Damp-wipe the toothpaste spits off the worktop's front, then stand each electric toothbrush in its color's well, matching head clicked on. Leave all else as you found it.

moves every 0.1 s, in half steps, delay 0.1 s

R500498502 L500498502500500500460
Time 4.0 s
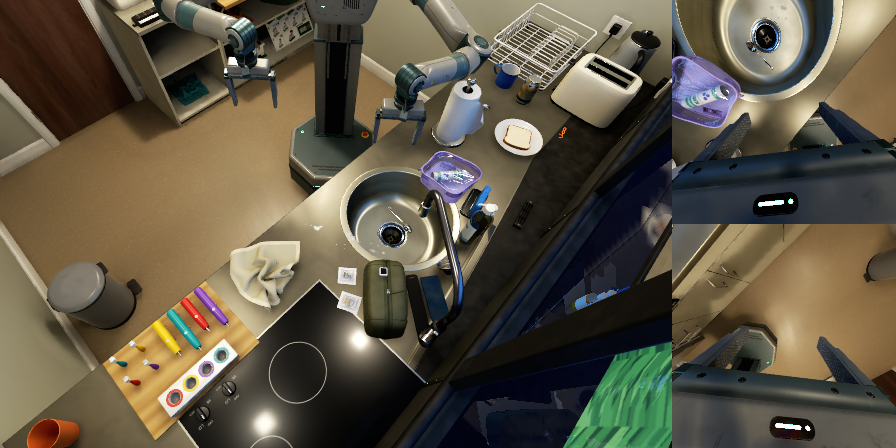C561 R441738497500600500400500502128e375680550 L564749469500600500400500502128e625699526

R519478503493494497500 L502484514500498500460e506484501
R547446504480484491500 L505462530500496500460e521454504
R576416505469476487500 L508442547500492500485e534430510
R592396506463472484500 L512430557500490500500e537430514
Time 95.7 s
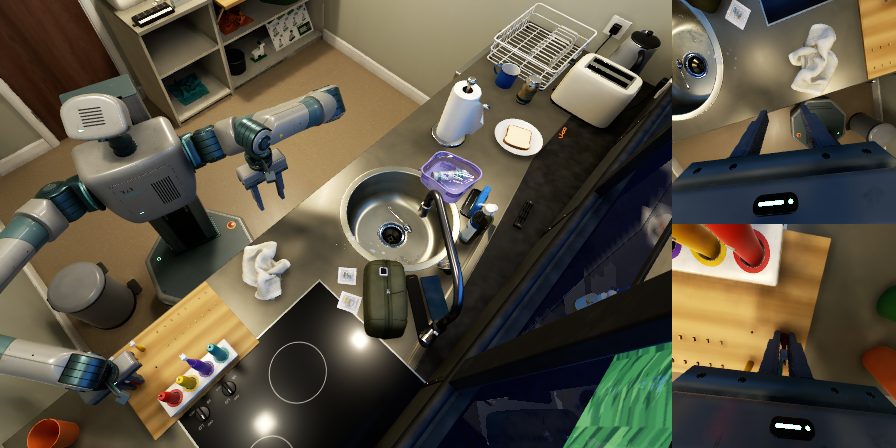C561 R374786273500600500430500428014e293712296 L464738396506600493419500441060e503703466

R498468500
R500436500
R509410503
R519398503
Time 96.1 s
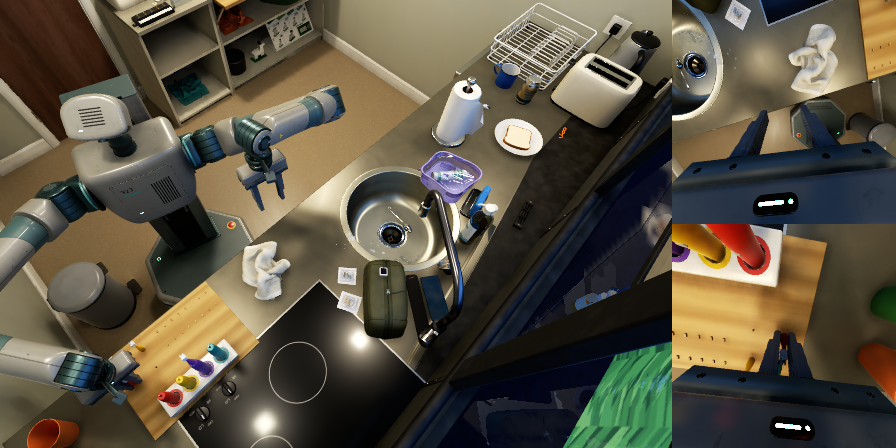C561 R375779273500600500430500428014e293710297 L464738396506600493419500441060e503703466

R537392504e548450518
R553388503e567446521
R563386503e579448523
R568386504e588450525
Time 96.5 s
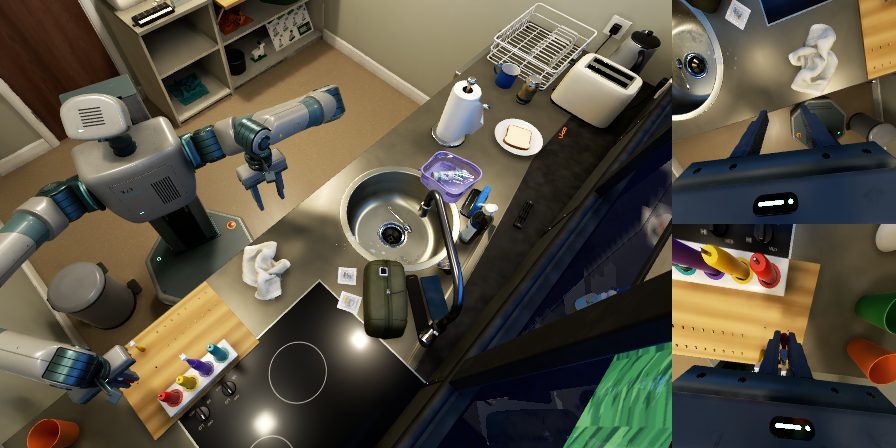C561 R382762273500600501430500428014e301702300 L464738396506600493419500441060e503703466

R569390502e592458526
R570398496e597462530
R570418482e605476528
R569438467
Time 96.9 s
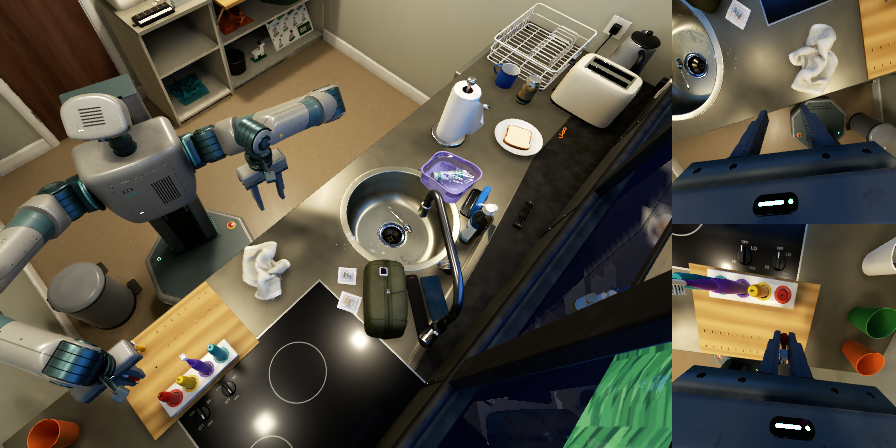C561 R393746272500600501430500428014e316695304 L464738396506600493419500441060e503703466

R571460451
R568478445
R549498457
R526512475
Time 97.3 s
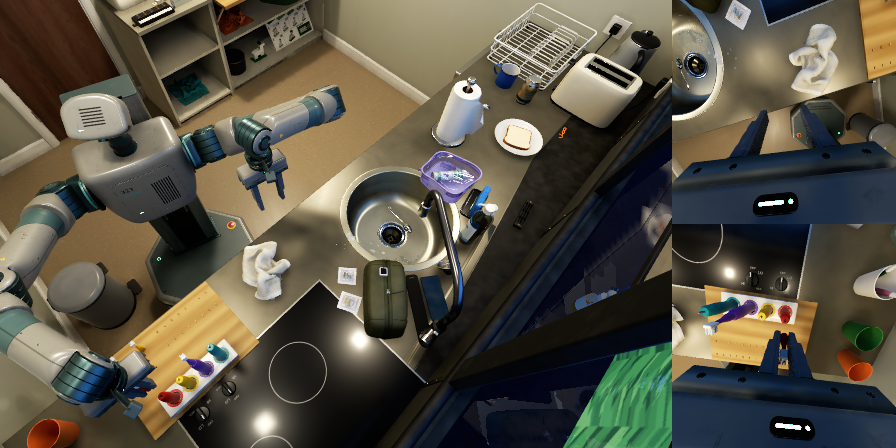C561 R404741264500600501430501428014e334696308 L464738396506600493419500441060e503703466

R506514491
R495510497498500498500
hold
hold
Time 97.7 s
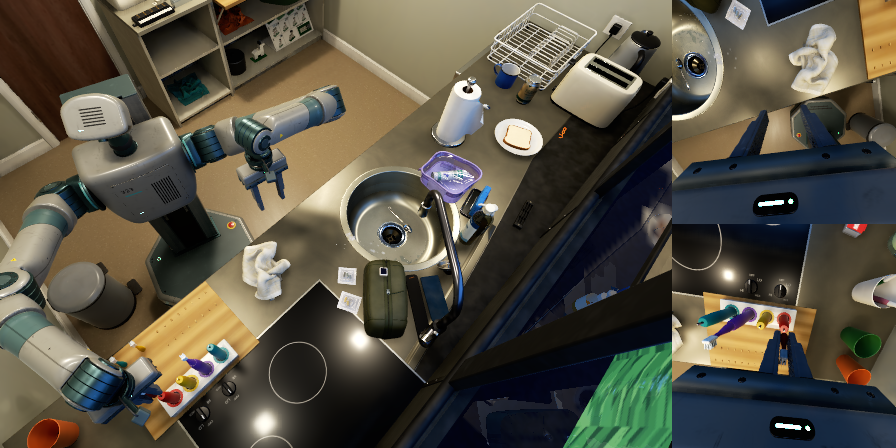C561 R405743263500600500430500428014e335698307 L464738396506600493419500441060e503703466

R498500502
hold
R498500502
R498512502
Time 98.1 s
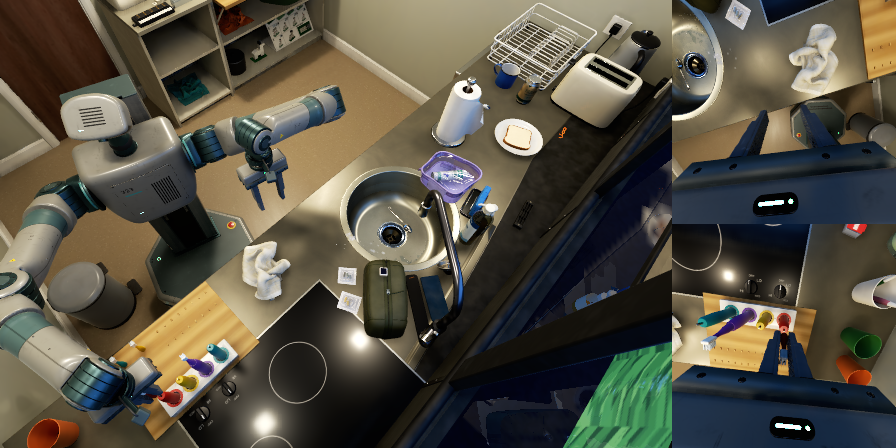C561 R405744263500600500430500428014e335698307 L464738396505600493419500441060e503703466

R498526502
R498534502
R498534500
R498530500
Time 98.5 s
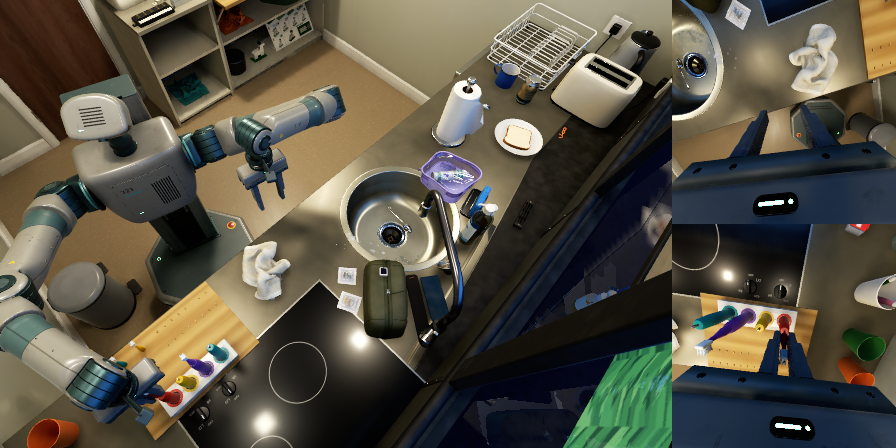C561 R405748263500600500430500428014e334699306 L464738396505600493419500441060e503703466

R496524501
hold
hold
hold
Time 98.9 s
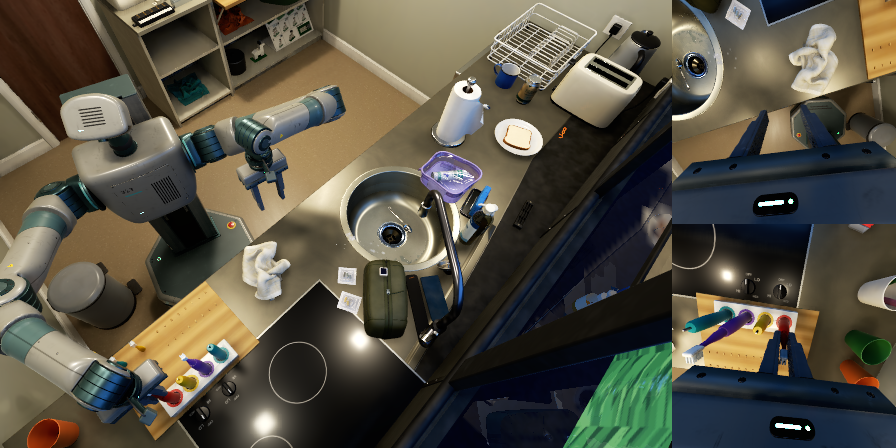C561 R405751263500600500430500428014e332701305 L464738396506600493419500441060e503703466

hold
R498512502
R498522500
R496530501
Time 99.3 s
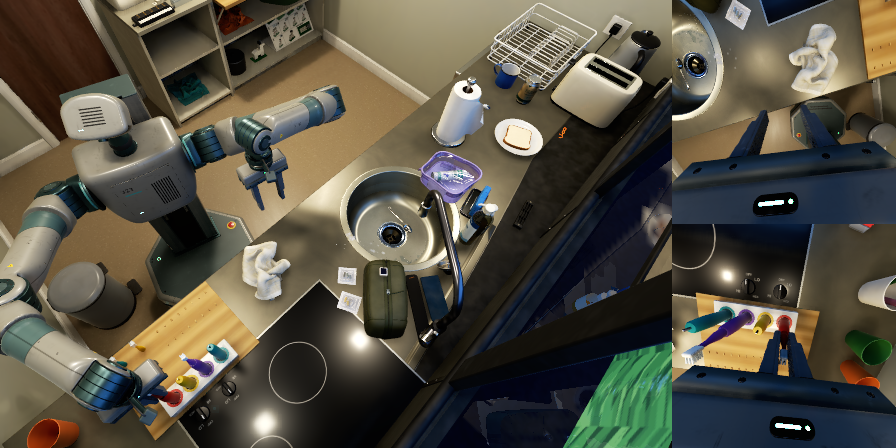C561 R405752263500600500430500428014e332701304 L464738396506600493419500441060e503703466

R496532501
R496534501
R498536500
R498532500
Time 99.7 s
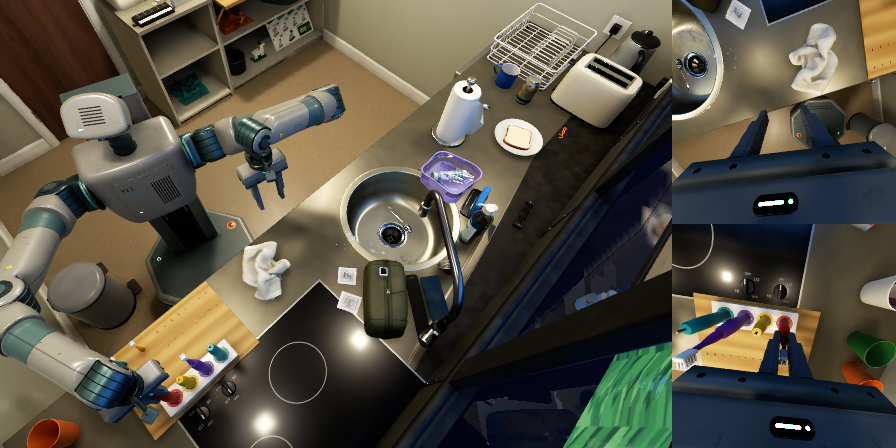C561 R405754263500600499430500428014e331702304 L464738396506600493419500441060e503703466

hold
R498532498
hold
hold
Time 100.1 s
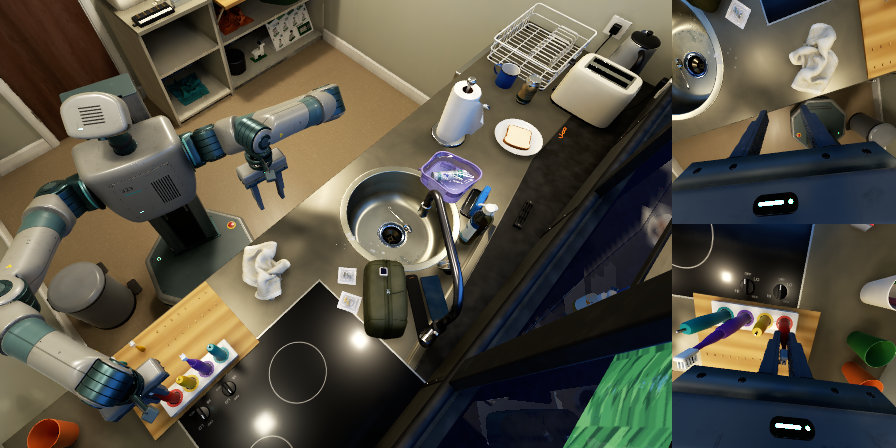C561 R405754263500600499430500428014e331702304 L464738396506600493419500441060e503703465

R498516498
R498504498502500502518
R498502498
hold
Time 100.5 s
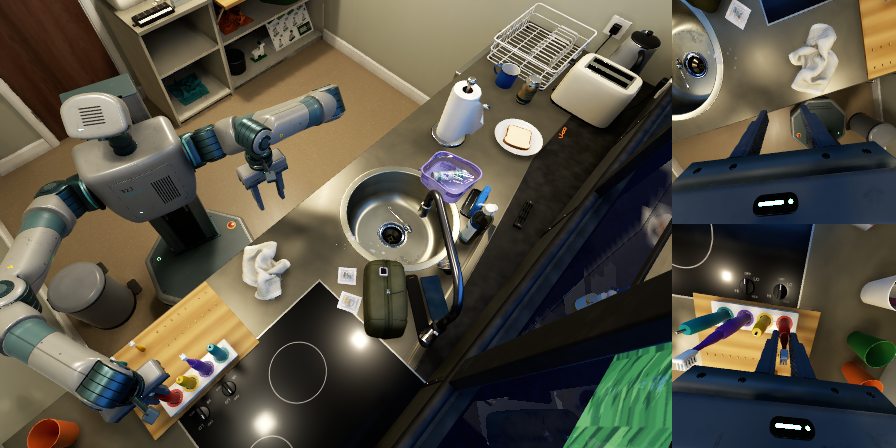C561 R405755263499600500430500428032e332703304 L464738396505600493419500441060e503704466

hold
R492488510e497490505
R474488525
R452488541
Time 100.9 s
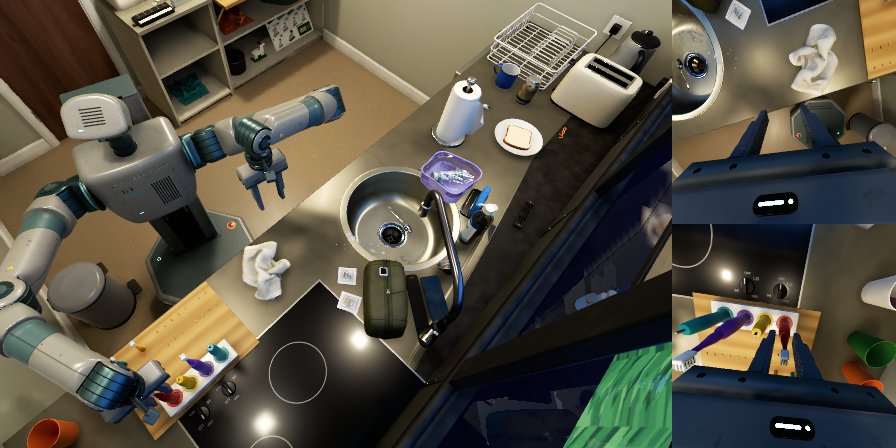C561 R405754264500600500430500428032e331701304 L464738396506600493419500441060e503703466

R434492561
R421500571
R415516580
R411532585e384496490
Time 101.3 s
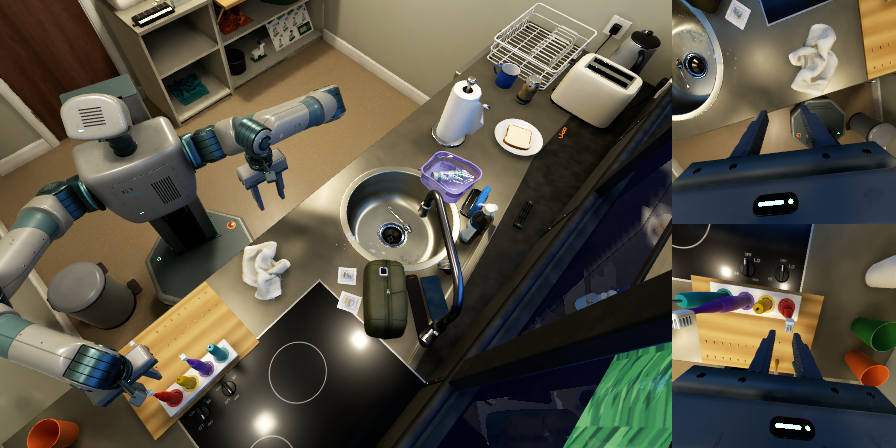C561 R394754274500600499430499428032e314698302 L464738396505600493419500441060e503703466

R410542589e387502494
R406548590e389508495
R407548592e394512498
R410548587e405514501
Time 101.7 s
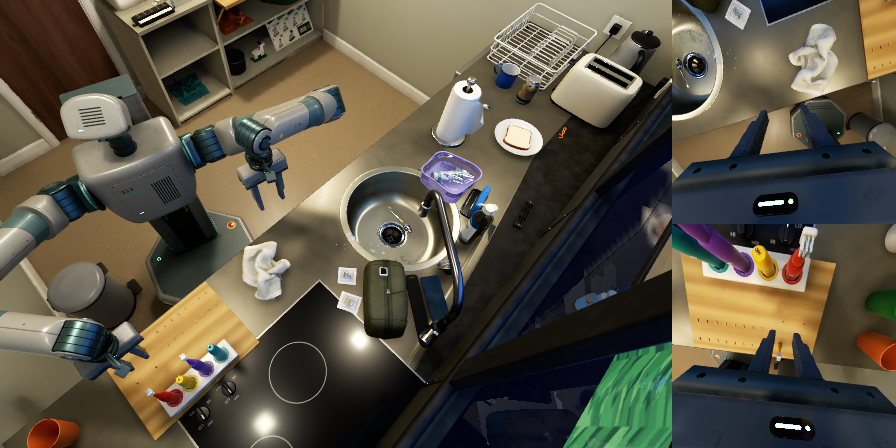C561 R380761287500600499430499428032e296698302 L464738396505600493419500441060e503704466

R434534564
R460520538
hold
hold
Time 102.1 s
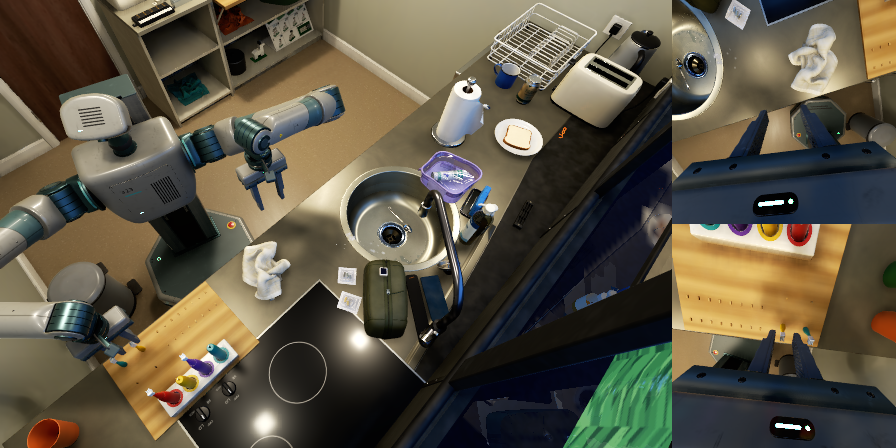C561 R372765295500600499430500428032e287699302 L463738396506600493419500441060e503704466

hold
hold
R498534502
R499570504
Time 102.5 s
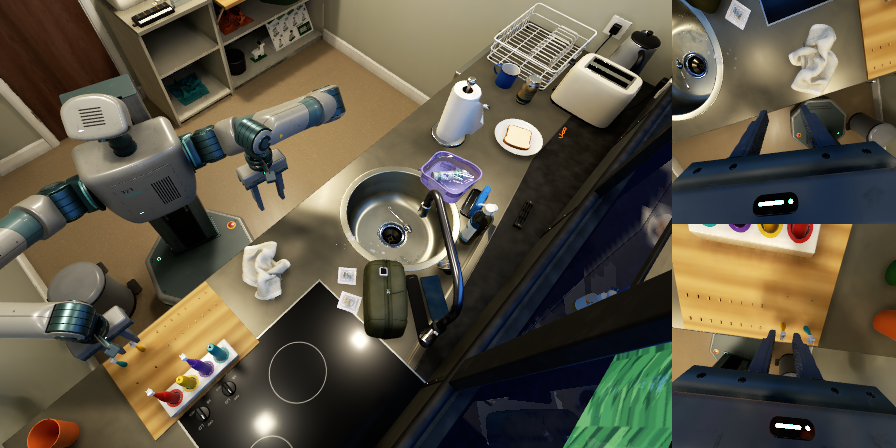C561 R372766295500600500430500428032e287700302 L464738396506600493419500441060e503704466

R499600504
R497608505e502546479
R499588504
R499562504
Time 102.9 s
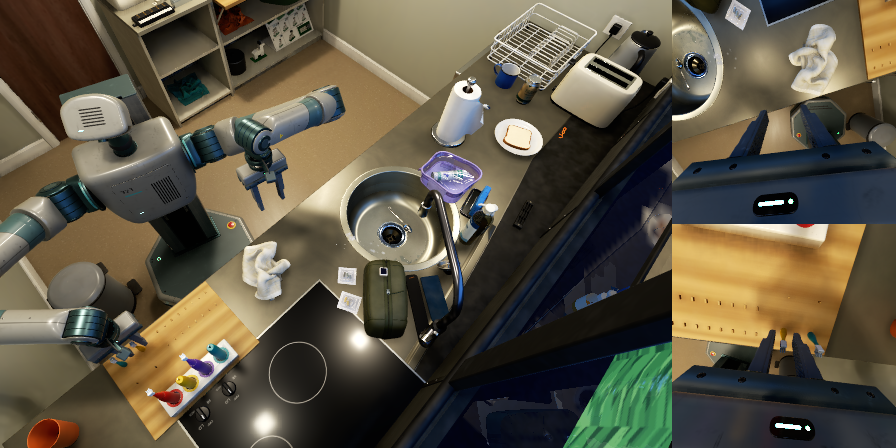C561 R372782296499600500430500428032e288706299 L464738396506600493419500441060e503704466

R499534504
hold
hold
hold
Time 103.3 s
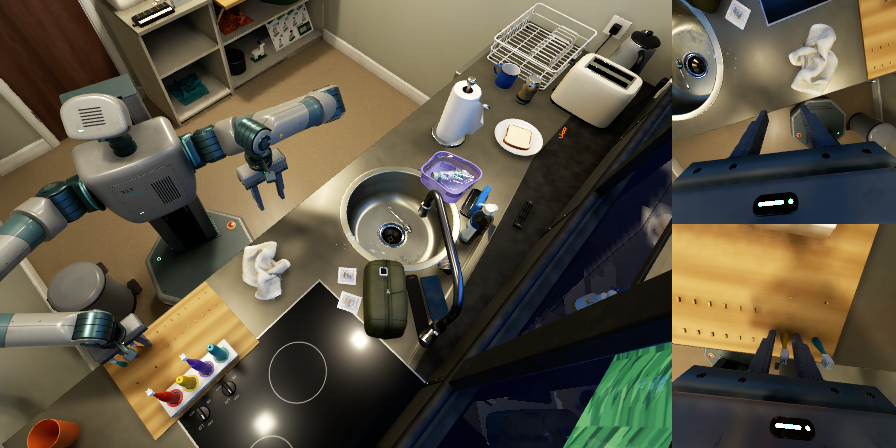C561 R372786296500600500430500428032e288708298 L464738396506600493419500441060e503704466

hold
R498498500500500498468
hold
hold
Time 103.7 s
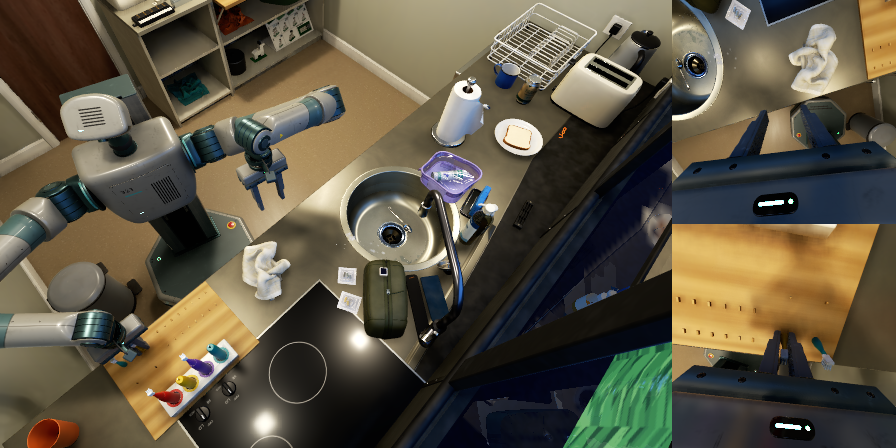C561 R372786296500600500430500428014e287709298 L464738396506600493419500441060e503704466

hold
R498480502
R498446502
R509414496
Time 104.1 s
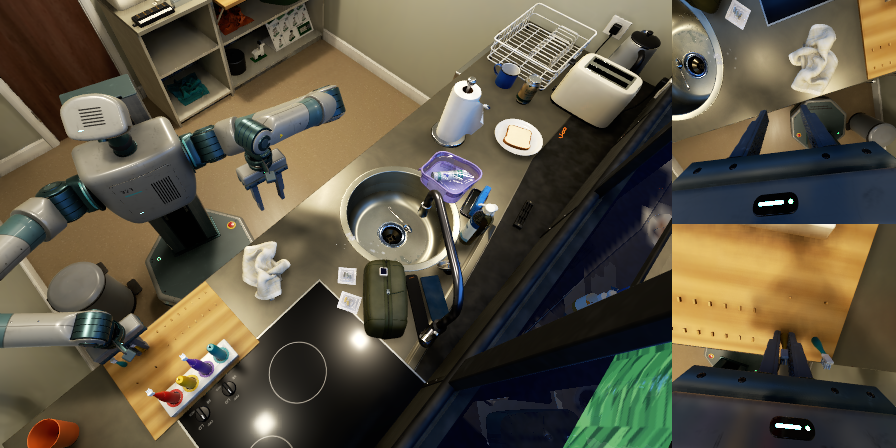C561 R372784296500600500430500428014e287708298 L464738396506600493419500441060e503704466

R527398489e531454515
R549394481e558450516
R572394471
R587394466
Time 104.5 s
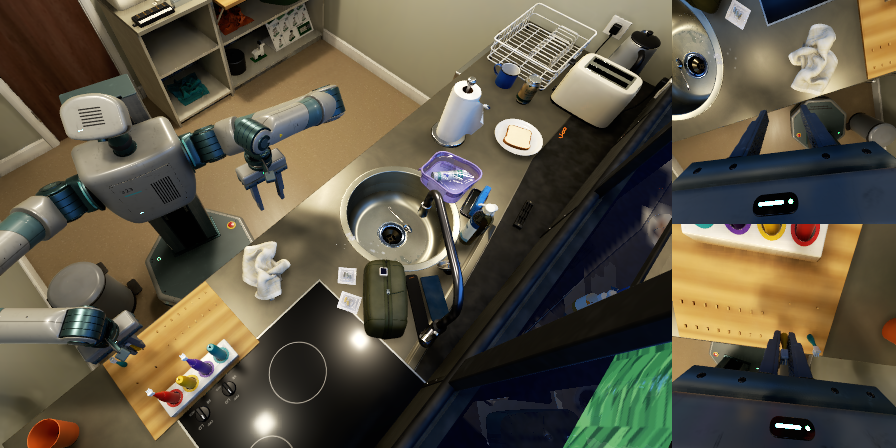C561 R378768293500600500430500428014e293700301 L463738396506600493419500441060e503704466

R597394463
R601396460
R601400460e627466528
R598412454e629474530
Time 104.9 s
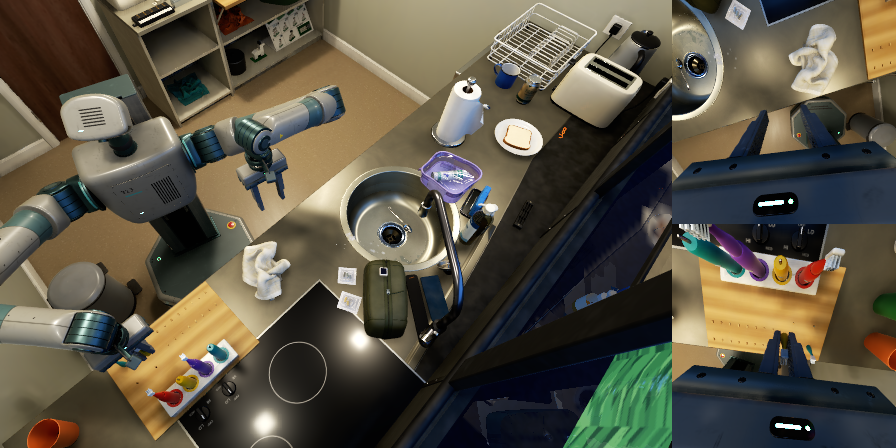C561 R394752287500600501430501428014e311695304 L464738396506600493419500441060e503704466

R593426449e632484532
R589446440
R583464432
R566486439498500500500
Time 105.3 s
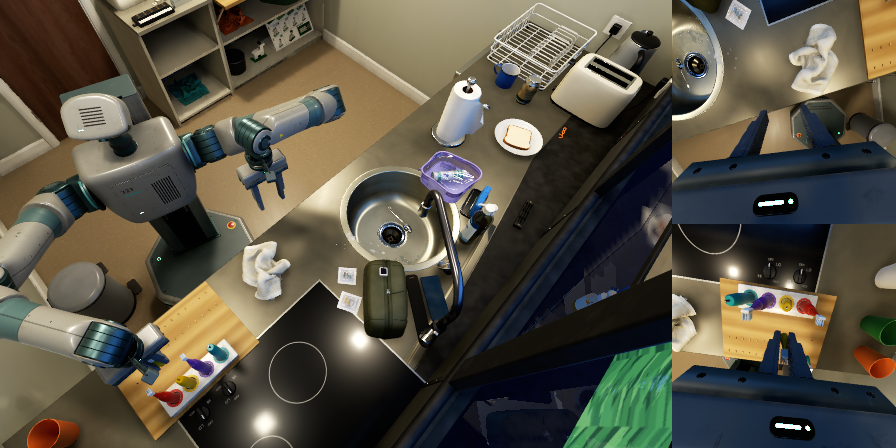C561 R409742278500600501430501428014e331693308 L464738396506600493419500441060e503703466

R542506460
R517516481
hold
hold
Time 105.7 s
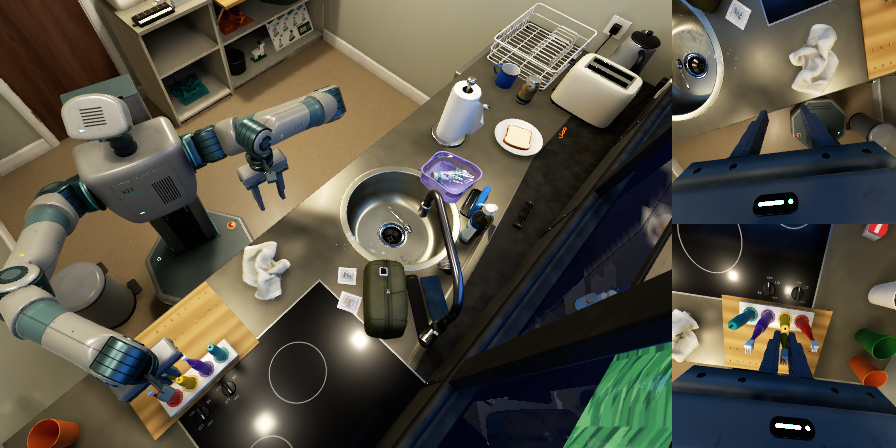C561 R414743273500600500430500428014e340696310 L464738396506600493419500441060e503703466

L496498501
hold
R498500500
hold
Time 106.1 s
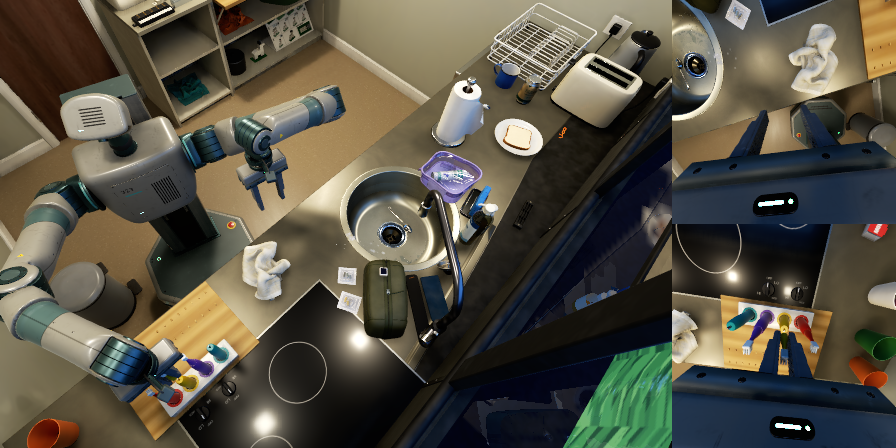C561 R414743273500600500430500428014e340696310 L464738396506600493419500441060e503703466

R496508501
R496520501
R496532501
R498536498
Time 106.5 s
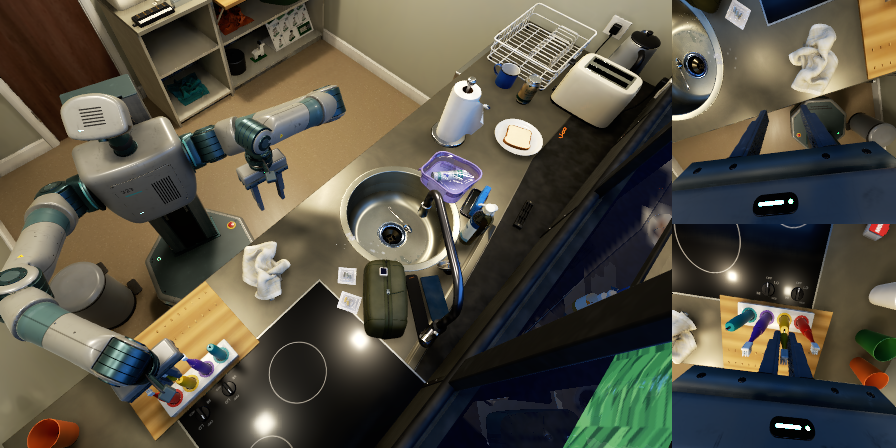C561 R414746273500600500430500428014e339697309 L464738396506600493419500441060e503703466

R496532501
R496526501
R496518503
hold
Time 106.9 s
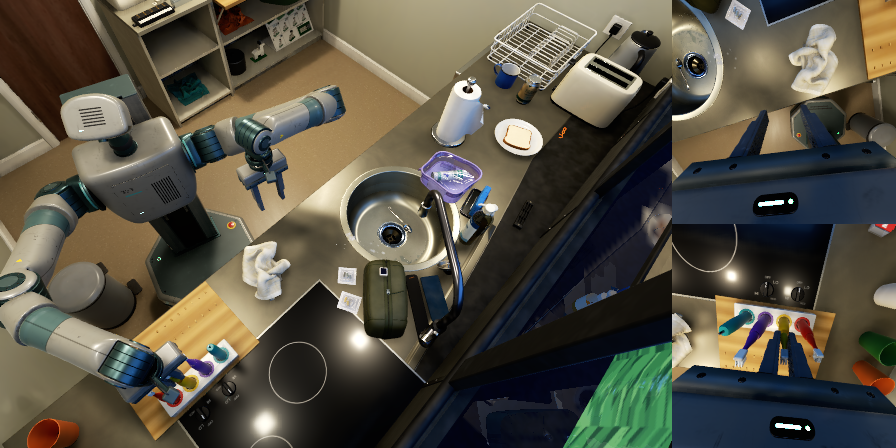C561 R414751272500600500430500428014e338699307 L464738396505600493419500441060e503703466

hold
hold
R498512500
R498522500
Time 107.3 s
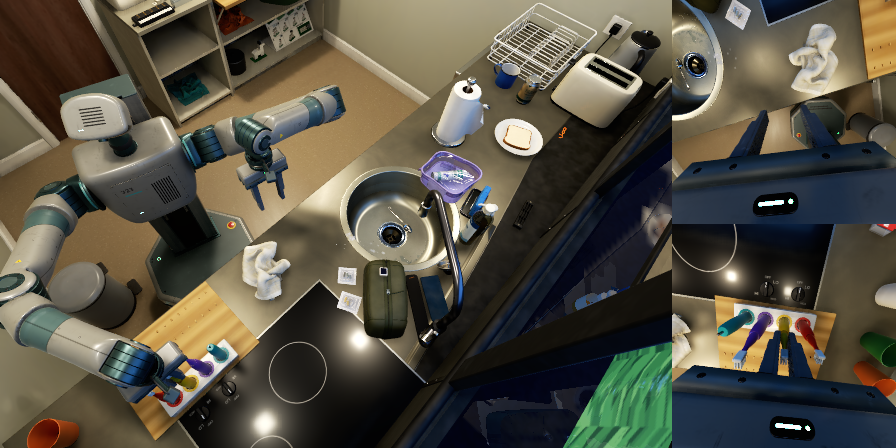C561 R414751272500600500430500428014e338700307 L464738396506600493419500441060e503703466

R496530501
R496536501
R496536499
R498542498
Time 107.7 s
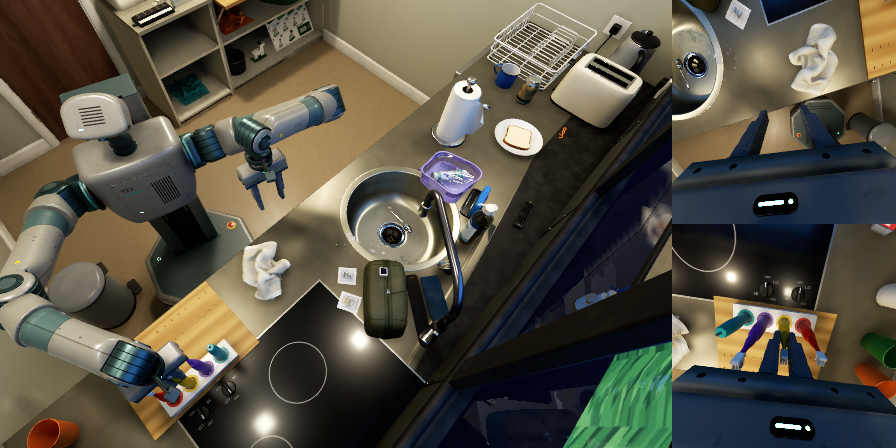C561 R414753273501600499430500428014e337700306 L464738396506600493419500441060e503703466

hold
hold
hold
hold
